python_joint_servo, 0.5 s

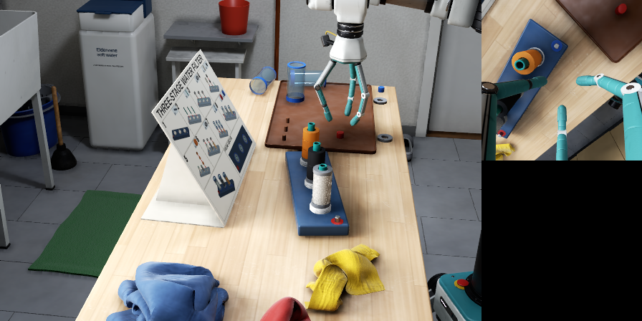R joints 103 30 -86 97 -83 97 72, 502 -32 974, 0 1 -100, -100 8 0, 53, tips 0 -33 199, 28 16 199, -28 17 200. Torso joints 281. Base. Camera 1021 1438 1642, -16 -88 -46, -98 18 0
arm.servo_j([1.800, 0.531, -1.493, 1.694, -1.443, 1.694, 1.260])
arm.gripper.move(0.053)
arm.move_thumb(0.000, -0.033, 0.199)
arm.move_index(0.028, 0.016, 0.199)
arm.move_middle(-0.028, 0.017, 0.200)
torso.move(0.281)
base.move(0.000, 0.000, 0.000)

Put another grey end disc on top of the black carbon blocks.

arm.servo_j([1.725, 0.842, -1.472, 2.099, -1.463, 1.677, 0.897])
arm.move_index(0.029, 0.016, 0.200)
